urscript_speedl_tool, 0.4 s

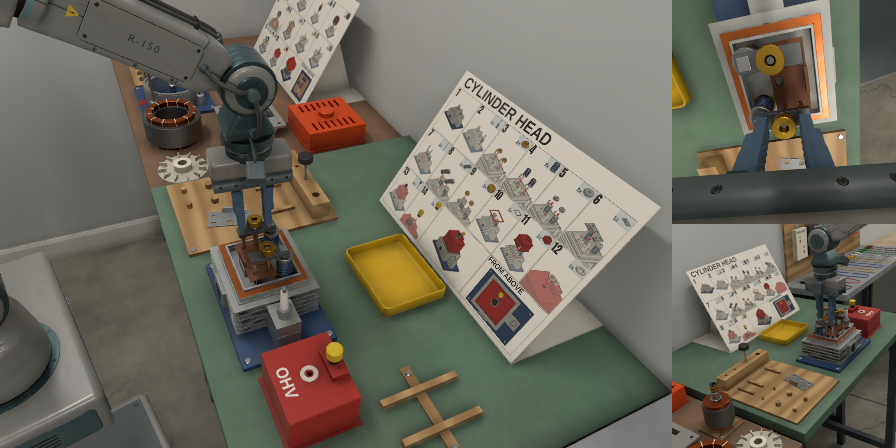R -98 509 589, 1 100 0, -95 1 -33, 29. Base. Camera 1454, 3 66 75, 100 -5 0

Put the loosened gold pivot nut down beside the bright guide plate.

speedl(in_tool([0.000, 0.000, 0.000, 0.01, 0.01, -0.74]), a=5)
rq_move(235)
set_base([0.000, 0.000, 0.000])
